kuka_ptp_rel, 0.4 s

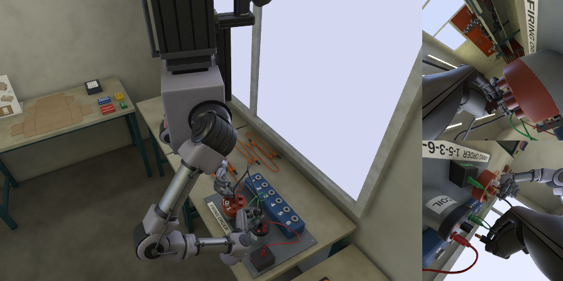R joints -46 22 113 117 -50 157, 210 -144 1000, 92 36 -14, -36 93 -4, 8, tips 15 34 125, 21 58 125, 5 56 126, -12 43 55, -28 40 51. L joints -32 1 70 -87 94 -46, 127 12 967, 59 -81 0, 80 58 -12, 6, tips 11 -38 124, 21 -58 127, 5 -58 125, -12 -43 56, -28 -41 51. Torso joints 758. Base. Camera -15 -820 1983, 6 77 -64, 99 -13 -6

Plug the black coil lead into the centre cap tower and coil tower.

R: PTP_REL {A1 -0.06, A2 0.03, A3 -0.01, A4 0.06, A5 0.00, A6 -0.07}
R: GRIP(0.0)
L: PTP_REL {A1 0.00, A2 -0.07, A3 -0.73, A4 -0.11, A5 0.01, A6 -0.71}
L: GRIP(0.0)
